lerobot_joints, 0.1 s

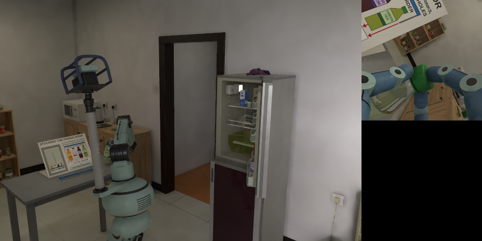R joints 45 59 81 -65 -74 93, 623 -356 987, 96 27 -7, 27 -82 51, 21, tips 0 -20 146, 12 7 146, -19 10 146. Torso joints 290. Base. Camera -1555 1153 1761, 64 -74 -21, -75 -66 0
{"j1.pos": 45.5, "j2.pos": 59.2, "j3.pos": 80.7, "j4.pos": -65.4, "j5.pos": -73.8, "j6.pos": 93.5, "grip.pos": 15, "thumb_x.pos": 0.0, "thumb_y.pos": -19.9, "thumb_z.pos": 146.2, "index_x.pos": 12.1, "index_y.pos": 7.2, "index_z.pos": 146.0, "middle_x.pos": -19.1, "middle_y.pos": 10.0, "middle_z.pos": 146.4, "t1.pos": 289.7, "forward.pos": 0.0, "left.pos": 0.0, "turn_left.pos": 0.0}

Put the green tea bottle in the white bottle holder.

{"j1.pos": 45.6, "j2.pos": 57.9, "j3.pos": 81.4, "j4.pos": -65.7, "j5.pos": -73.5, "j6.pos": 94.2, "grip.pos": 4, "thumb_x.pos": 0.0, "thumb_y.pos": 1.1, "thumb_z.pos": 135.2, "index_x.pos": -10.9, "index_y.pos": -6.8, "index_z.pos": 129.0, "middle_x.pos": 7.9, "middle_y.pos": -4.0, "middle_z.pos": 129.4, "t1.pos": 289.8, "forward.pos": 0.0, "left.pos": 0.0, "turn_left.pos": 0.0}
